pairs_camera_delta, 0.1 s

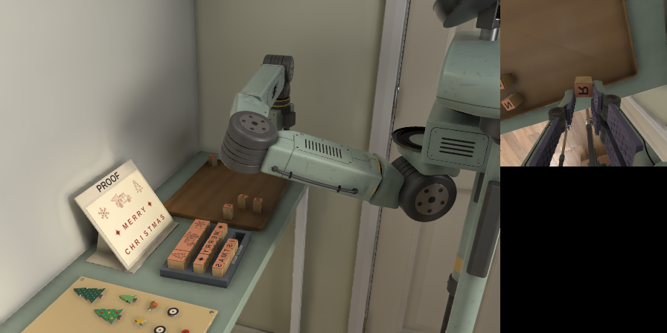R 74 -27 1326, 1 89 45, 61 -36 70, 21. Base. Camera 633, 0 -91 -42

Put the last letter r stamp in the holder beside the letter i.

position x=-20 y=+24 z=-52 rotation rx=+1.1 ry=-20.1 rz=-10.4 grip=-21 | base forward=+0 left=+0 turn_left=+0.0
